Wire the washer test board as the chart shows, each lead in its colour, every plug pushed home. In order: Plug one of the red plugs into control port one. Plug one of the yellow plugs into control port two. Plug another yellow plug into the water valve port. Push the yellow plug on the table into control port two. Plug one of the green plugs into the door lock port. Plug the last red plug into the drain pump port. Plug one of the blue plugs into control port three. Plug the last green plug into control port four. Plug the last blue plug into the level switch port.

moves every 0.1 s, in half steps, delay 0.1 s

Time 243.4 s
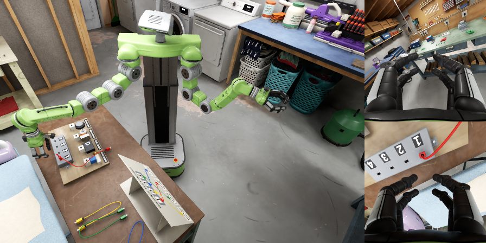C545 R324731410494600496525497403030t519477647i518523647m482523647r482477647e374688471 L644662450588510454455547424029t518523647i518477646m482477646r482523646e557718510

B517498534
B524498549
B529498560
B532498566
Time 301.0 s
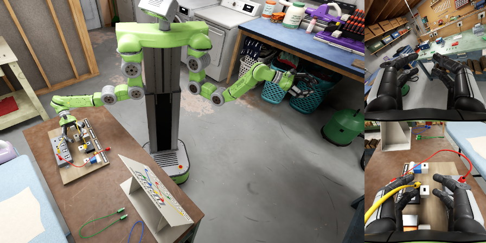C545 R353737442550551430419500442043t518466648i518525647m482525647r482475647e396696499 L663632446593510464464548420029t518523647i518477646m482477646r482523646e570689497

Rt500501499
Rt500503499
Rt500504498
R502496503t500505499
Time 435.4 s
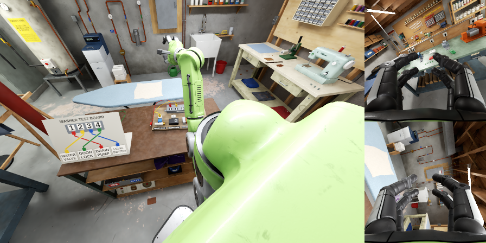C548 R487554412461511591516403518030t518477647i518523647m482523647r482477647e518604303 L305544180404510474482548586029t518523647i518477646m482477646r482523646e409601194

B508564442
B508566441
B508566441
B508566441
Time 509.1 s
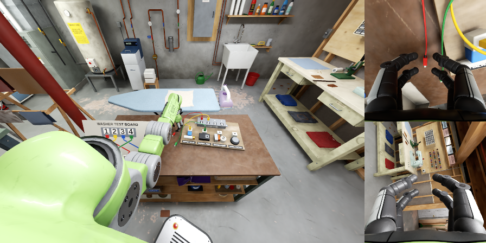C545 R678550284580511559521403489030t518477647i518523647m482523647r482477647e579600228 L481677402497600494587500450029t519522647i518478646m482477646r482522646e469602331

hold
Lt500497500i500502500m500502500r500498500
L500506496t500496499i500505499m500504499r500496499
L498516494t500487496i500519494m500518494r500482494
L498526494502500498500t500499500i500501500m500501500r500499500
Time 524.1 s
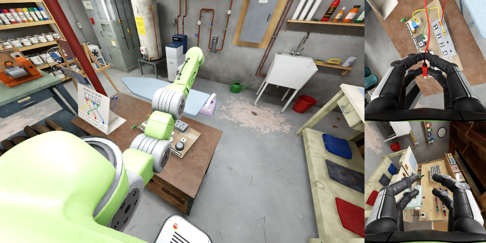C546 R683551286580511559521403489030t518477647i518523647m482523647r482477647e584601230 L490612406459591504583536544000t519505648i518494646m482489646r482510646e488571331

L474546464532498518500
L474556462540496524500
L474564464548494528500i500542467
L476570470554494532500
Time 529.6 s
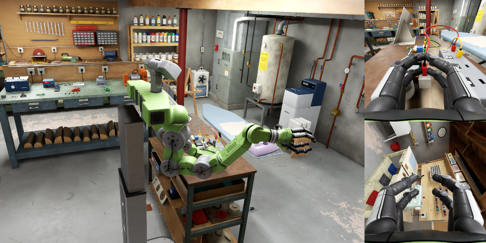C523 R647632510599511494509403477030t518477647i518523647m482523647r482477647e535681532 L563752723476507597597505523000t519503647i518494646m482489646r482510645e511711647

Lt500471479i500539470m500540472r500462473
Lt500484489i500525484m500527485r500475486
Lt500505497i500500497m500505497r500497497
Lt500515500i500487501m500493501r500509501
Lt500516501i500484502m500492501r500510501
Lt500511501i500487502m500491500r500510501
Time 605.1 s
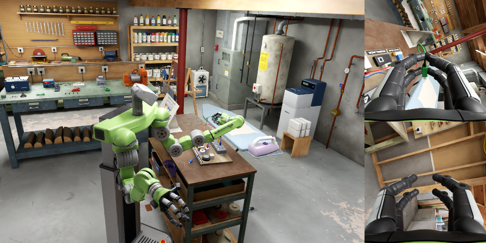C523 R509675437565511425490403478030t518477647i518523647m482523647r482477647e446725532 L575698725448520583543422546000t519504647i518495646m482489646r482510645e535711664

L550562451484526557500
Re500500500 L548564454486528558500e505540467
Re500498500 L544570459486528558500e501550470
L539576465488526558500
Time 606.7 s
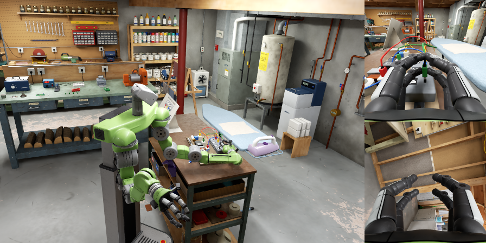C523 R509676436565511425490403478030t518477647i518523647m482523647r482477647e446725532 L593746723477499597597504523000t519504647i518495646m482489646r482510645e531736659

hold
hold
hold
hold
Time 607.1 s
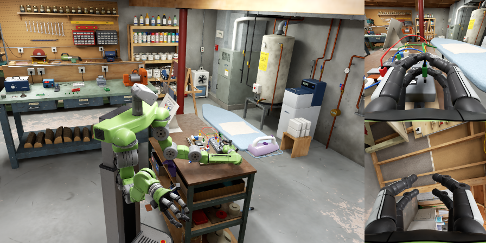C523 R509675437565511425490403478030t518477647i518523647m482523647r482477647e446725532 L593746723477499597597504523000t519504647i518495646m482489646r482510645e531736658

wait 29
L499506502498500499500
L498514504
hold
hold
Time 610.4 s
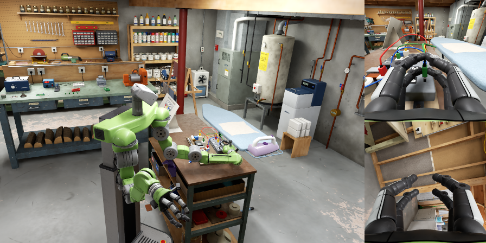C523 R509675437565511425490403478030t518477647i518523647m482523647r482477647e446725532 L593748724477499597597504523000t519504647i518495646m482489646r482510645e531736659

hold
L497502501500498500500
L497506501
L497508501
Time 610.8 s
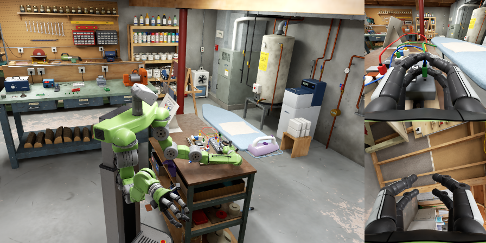C523 R509675437565511425490403478030t518477647i518523647m482523647r482477647e446725532 L593749724476499597597504524000t519504647i518495646m482489646r482510645e532736659

L498508499
L498512499
L497516501
L497522501r500460471
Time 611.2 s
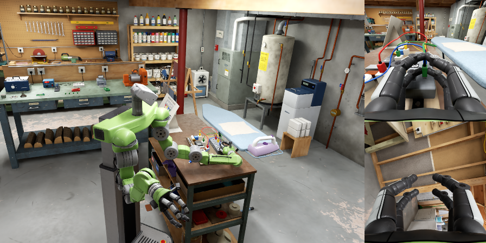C523 R509676436565511425490403478030t518477647i518523647m482523647r482477647e446725532 L593750723476499597597503524000t519504647i518495646m482489646r482510645e532736659

L498528504
L498530504
L498528504
L496528503
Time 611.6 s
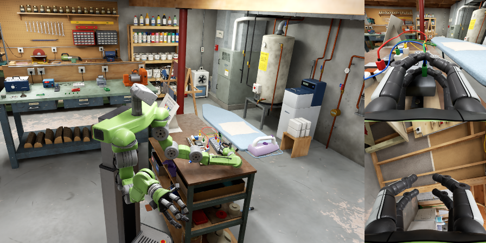C523 R508676436565511425490403478030t518477647i518523647m482523647r482477647e446725532 L593752723477498597597503523000t519504647i518495646m482489646r482510645e533736659

hold
L498522504
L496514503
L496508503
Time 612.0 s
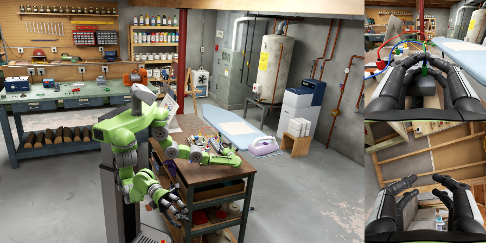C523 R509676436565511425490403478030t518477647i518523647m482523647r482477647e446725532 L593752723477498597597503523000t519504647i518495646m482489646r482510645e533737659

L496502503
L496502503
hold
hold
hold
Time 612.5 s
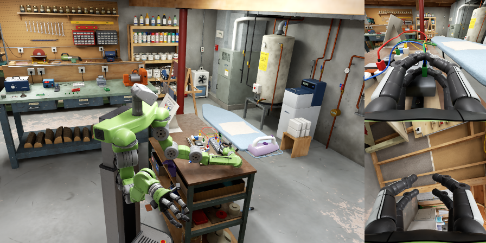C523 R509676436565511425490403478030t518477647i518523647m482523647r482477647e446725532 L593751724476499597597504524000t519504647i518495646m482489646r482510645e532737659

L499500502
hold
L497500501
hold
Li500540469
Lt499476484i500533477m500535478r500467479
Lt499495494i500512492m500516492r500486493
Lt500512499i500491500m500497500r500505500
Lt500515500i500486501m500492501r500509501
Lm500491500r500510501
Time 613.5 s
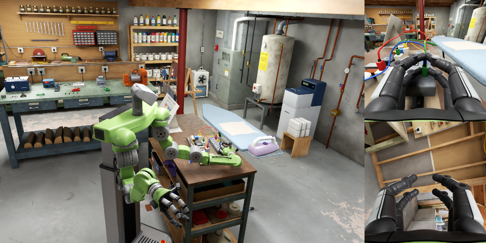C523 R509675436565511425490403478030t518477647i518523647m482523647r482477647e446725532 L593751723476499597597504524000t518510645i518493644m482487646r482512645e532737659

Lm500493501
Lm500498501r500503501
L498498499t500502500i500496500m500498500r500502500
L502496481t500507500i500492500m500494500r500507500
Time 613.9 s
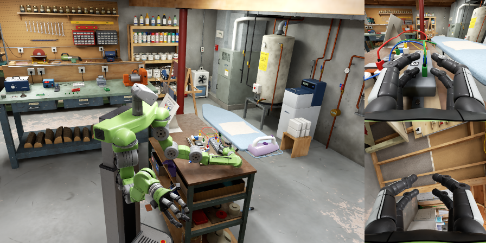C523 R509675437565511425490403478030t518477647i518523647m482523647r482477647e446725532 L593752724476499597597504524022t519520647i518482646m482480647r482520647e532737659

L508492460t500512500i500487500m500488499r500512500
L514488433497500501500t500514500i500485500m500485500r500514500
Re503500499 L518484415492500503500t500510500m500489500e522486462
L518482405476500513500r500506500e520476457
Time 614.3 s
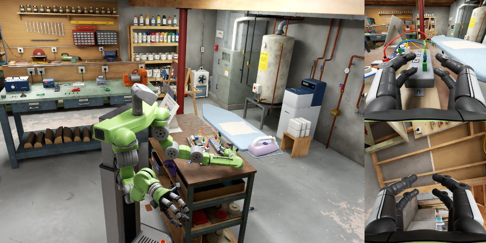C523 R509675437565511425490403478030t518477647i518523647m482523647r482477647e446725532 L596750713477501597597505523048t519533647i518468646m482468647r482532647e535734653

L518482400457502526500e522456457
Re503504495 L517484408447506533500e517452464
L512490422444512534500t500498500i500501500m500502500r500498500
L510494432445518532500t500493500i500507500m500508500r500492500
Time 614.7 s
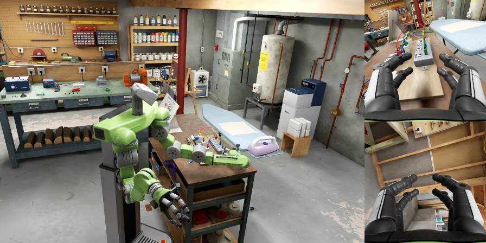C523 R509676436565511425490403478030t518477647i518523647m482523647r482477647e446725532 L600748692478526594594530514055t519535647i518464646m482464647r482535647e538725645

L507494437446520530500t500488500i500512500m500512500r500488500
L506496441446524530500t500492500i500508500m500507500r500493500
L506496445447530528500t500493498i500510498m500511497r500489497e498470495
L506498445450534527500t500499500i500501500m500501500r500499500e496482498
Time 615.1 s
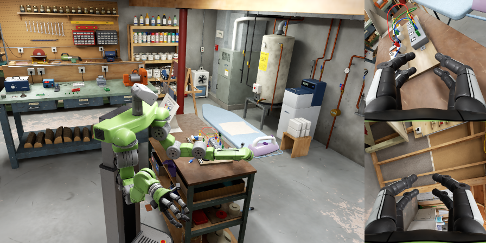C523 R509676436565511425490403478030t518477647i518523647m482523647r482477647e446725531 L603748676484561578582552476034t519525646i518474646m482475646r482525646e537717642

L508500446452538526500t500497499i500504499m500504499r500496499e500480500
Re502500501 L508498446454540523500t500488497i500517495m500517495r500483495e497476501
L506498445455542521500t500499501i500501501m500500501r500500501
L504500444456544519500t500493498i500510497m500511497r500489497
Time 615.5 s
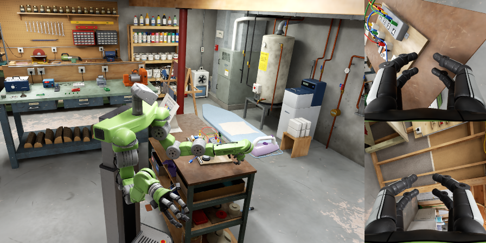C523 R509675436565511425490403478030t518477647i518523647m482523647r482477647e446725532 L605749665491580560563551441018t519518644i518484644m482484644r482516644e536712643

L505500443457546515500t500506502i500492503m500491503r500509503
L506500441460550514500i500494502
L505500438461550513500t500506502
L504498435462550511500
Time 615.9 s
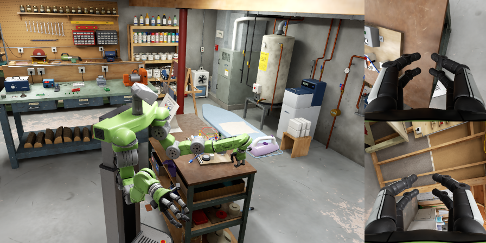C523 R509676436565511425490403478030t518477647i518523647m482523647r482477647e446725531 L606749650497594535529534411026t519521646i518479646m482479646r482520646e535710643

L504496431463552509500
L503496428466550506500
L502496430470544503500
L501498441477534502500
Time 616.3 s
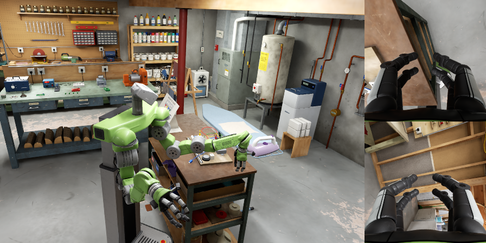C523 R509676436565511425490403478030t518477647i518523647m482523647r482477647e446725531 L608749634500599510491510401030t519523647i518477647m482477646r482523646e536709642

L502500454484522501500
L501498474489512499500
L499498493
L497500501
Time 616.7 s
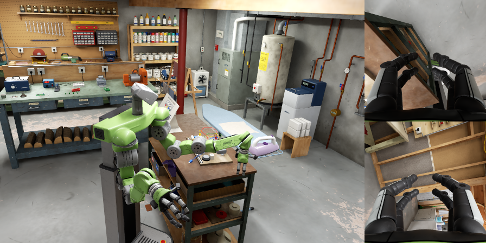C523 R509676436565511425490403478030t518477647i518523647m482523647r482477647e446725531 L608749625500600499476499403030t519523647i518477647m482477646r482523646e537710641

hold
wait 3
L498500504
hold
hold
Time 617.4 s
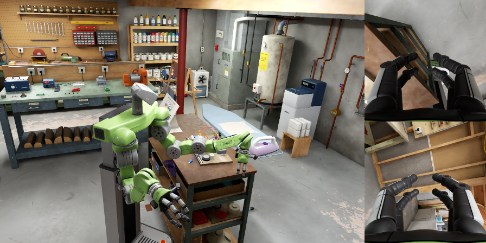C523 R509676436565511425490403478030t518477647i518523647m482523647r482477647e446725532 L608749625500600499476499403030t519523647i518477647m482477646r482523646e536710642

hold
B500499502
B498495508
B496490519
B494483531
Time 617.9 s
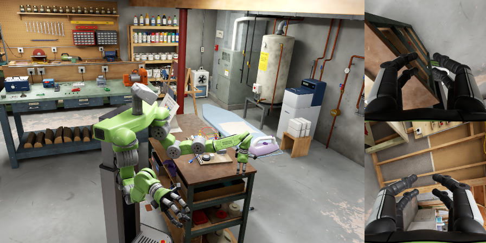C523 R512675437566511426491403478030t518477647i518523647m482523647r482477647e447725530 L608749627500600499478499402030t519523647i518477647m482477646r482523646e534710643

B493477543
B491472552
B489467560
B488463567
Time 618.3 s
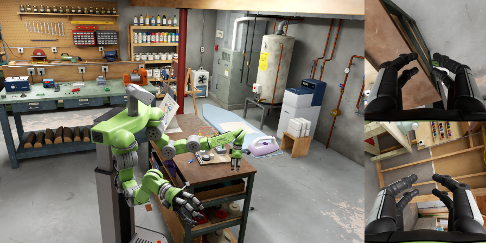C523 R528675441576511436494403477030t518477647i518523647m482523647r482477647e452725524 L597749643500600499492499400030t519523647i518477647m482477646r482523646e521710648

B488461572
B488459576
B488458577
B488457577
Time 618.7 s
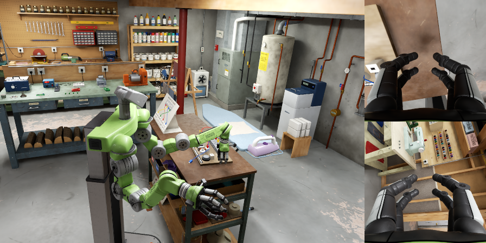C523 R553675452588511454499403476030t518477647i518523647m482523647r482477647e462725516 L576749664500600499514499401030t519523647i518477647m482477646r482523646e501710653

B488459575
B488461572
B489464567
B490468559
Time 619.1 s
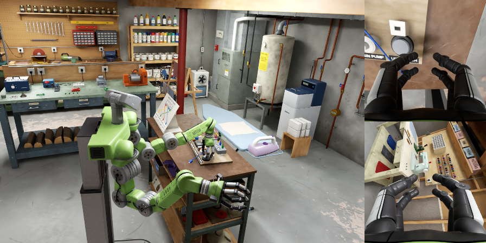C523 R576676469596511475505403476030t518477647i518523647m482523647r482477647e472725511 L551749680500600499536499407030t519523647i518477647m482477646r482523646e480710653

B491472551
B493478541
B495484530
B496490519
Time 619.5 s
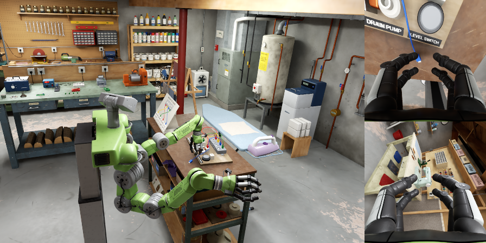C523 R589676481599511489508403477030t518477647i518523647m482523647r482477647e479725509 L533749688500600499549499413030t519523647i518477647m482477646r482523646e469710651

L497500503 B498495508
hold
hold
hold
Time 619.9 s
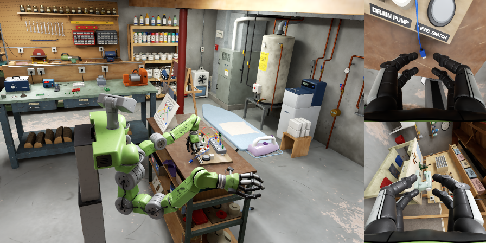C523 R591675484599511491508403477030t518477647i518523647m482523647r482477647e479725508 L530749689500600499551499414030t519523647i518477647m482477646r482523646e467710650

hold
hold
E491497
E469490
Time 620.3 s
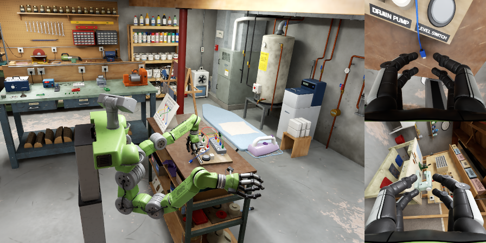C523 R591676484599511491508403477030t518477647i518523647m482523647r482477647e479725508 L530749689500600499551499414030t519523647i518477647m482477646r482523646e467710650

E441482
E422476
E424476
E447483
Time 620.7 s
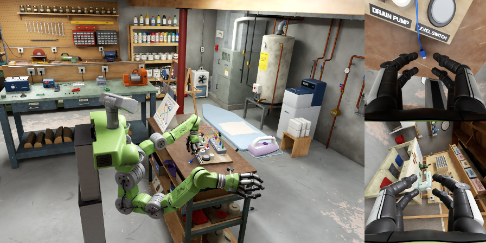C523 R591676484599511491508403477030t518477647i518523647m482523647r482477647e479725508 L530749689500600499551499414030t519523647i518477647m482477646r482523646e467710650

hold
hold
hold
hold
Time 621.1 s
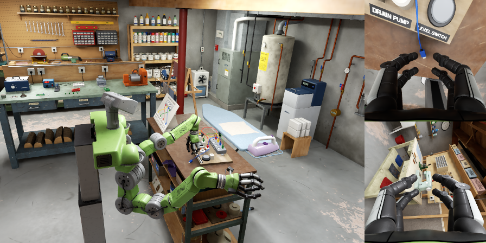C523 R591676484599511491508403477030t518477647i518523647m482523647r482477647e479725508 L530749689500600499551499414030t519523647i518477647m482477646r482523646e467710650

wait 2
L497508500503496497500t500499500i500501500m500501500r500499500
L496518501506492495500t500496499i500506499m500505499r500495499
L494526503509488492500t500499500i500501500m500501500r500499500e485534489
L493528504510482488500e475536482
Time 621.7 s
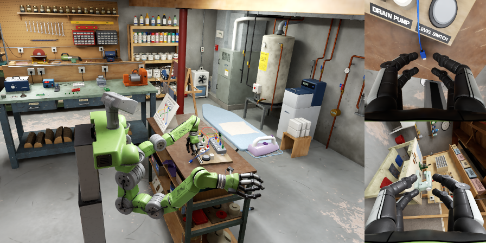C523 R591676484599511491508403477030t518477647i518523647m482523647r482477647e479725508 L530752689503600502554500416025t519521646i518480646m482479646r482521646e465715649

L491530502512478486500
L493532501513476485500
L496536504516476485500
L498540507515480486500
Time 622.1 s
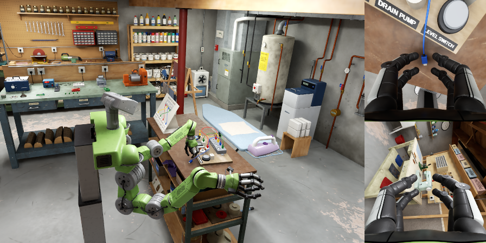C523 R591675484599511491508403477030t518477647i518523647m482523647r482477647e480725508 L529759690512598513568502426027t519522647i518479647m482479646r482521646e459727644

L501540507507488490500
L503534506
L503526506500498500500
L501518504
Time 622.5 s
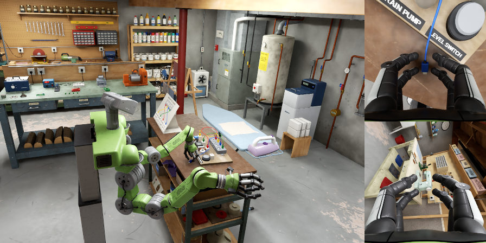C523 R591676484599511491508403477030t518477647i518523647m482523647r482477647e480725508 L530767692516597519573501432027t519522647i518479647m482479646r482521646e458734643

hold
L497502500
hold
Lt500497500i500503500m500502500r500498500
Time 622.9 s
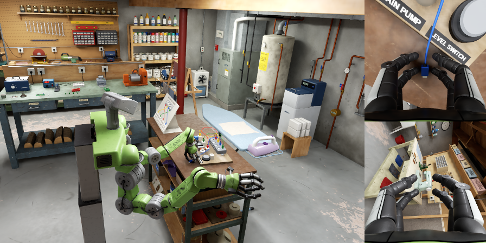C523 R591676484599511491508403477030t518477647i518523647m482523647r482477647e479725508 L530769692516597519574502432027t519522647i518479647m482479646r482521646e458734643

Lt500495500i500505500m500504500r500496500
Lt500495500
Lt500495500i500505500m500504500r500496500
Lt500495500i500505500m500504500r500496500
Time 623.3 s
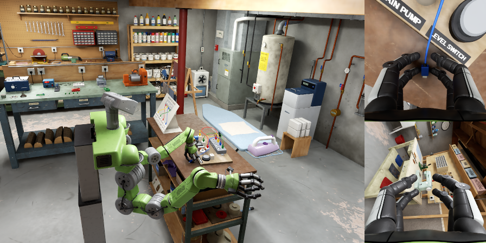C523 R591676484599511491508403477030t518477647i518523647m482523647r482477647e479725508 L530769692516597519574502432017t519516647i518483647m482482646r482518646e458734643

Lt500495500i500505500m500504500r500496500
Lt500495500i500505500m500504500r500496500
Lt500495500i500505500m500505500r500496500
Lt500495500i500505500m500499500r500501500
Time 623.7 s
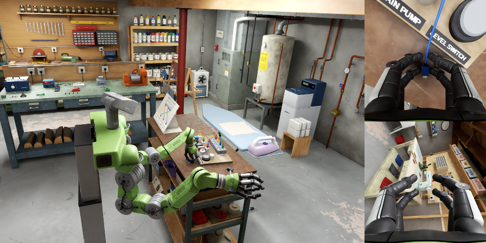C523 R591676484599511491508403477030t518477647i518523647m482523647r482477647e480725508 L530769692516597519574502432007t519511647i518488647m482485647r482516647e458734643

Lt500495500i500505500m500499500r500501500
Lt500495500i500505500
Lt500494499i500506499
Lt500493499i500507499
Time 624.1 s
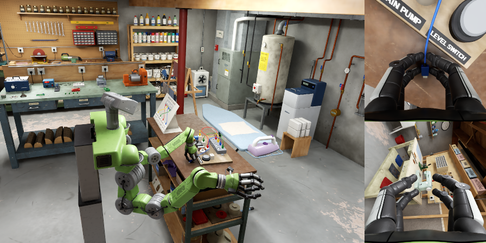C523 R591676484599511491508403477030t518477647i518523647m482523647r482477647e480725508 L530769692516597519574502432001t519508648i518491648m482484647r482516646e458734643

Lt500492496i500511495m500508497r500493497
Lt500480489i500528484m500526488r500475489
Lt500469479i500542469m500540475r500461476
L500496500t500468479i500543468m500540474r500460475
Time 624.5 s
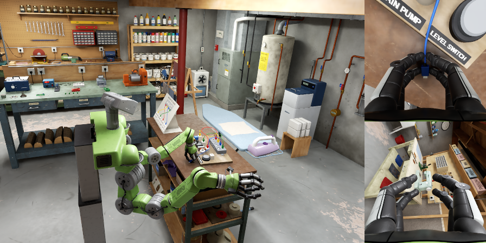C523 R591676484599511491508403477030t518477647i518523647m482523647r482477647e480725508 L530769692516597519574502432000t519507648i518492648m482487646r482514646e458734643

L499490499t500474484i500535477m500532482r500469483
L496484498t500481490i500527485m500523489r500477490
L496476498t500482491i500525487m500521491r500480491
L494468497
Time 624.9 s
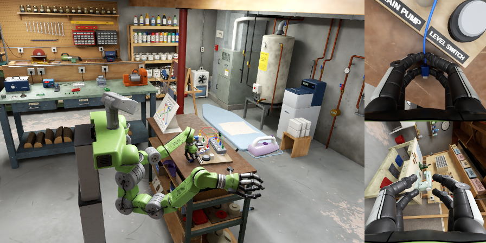C523 R591676484599511491508403477030t518477647i518523647m482523647r482477647e479725508 L530766692516597519574502432000t519507647i518492647m482487646r482514646e458733643

L494464497r500479491
L496464496
L497470497
L496480498500500500500
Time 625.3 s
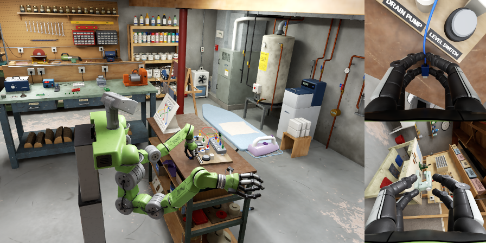C523 R591676484599511491508403477030t518477647i518523647m482523647r482477647e479725508 L530759691516597519574501432000t519507648i518492647m482487646r482514646e459729643

Lm500521490
L497496500
hold
hold
hold
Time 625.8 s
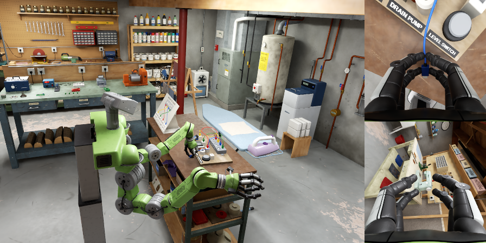C523 R591676484599511491508403477030t518477647i518523647m482523647r482477647e479725508 L529757691516597519574502432000t519507648i518492647m482487646r482514646e459728643

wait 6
L497486500504498496500
L497472497510496493500
L497468497516490491500
L499472499519484491500
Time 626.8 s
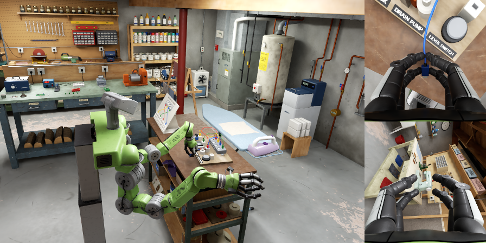C523 R591676484599511491508403477030t518477647i518523647m482523647r482477647e479725508 L529753691519594527576503435000t519507648i518492647m482487646r482514646e457729641

L501474499522480488500
L504476499523478487500t500480489i500527485m500523488r500477489
L506478497525478486500
L504478499525478483500t500477487i500531481m500528485r500472486
